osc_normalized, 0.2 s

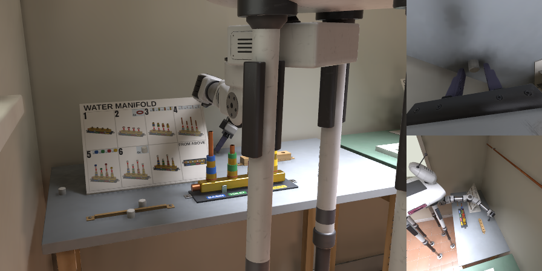R 734 -469 846, 46 28 -84, -53 85 0, 40. Base. Camera -281 757 1292, 65 -72 -24, -75 -66 -2

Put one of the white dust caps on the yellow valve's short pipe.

[0.000, 0.000, -0.036, 0.000, 0.000, 0.000, 0.27, 0.000, 0.000, 0.000]
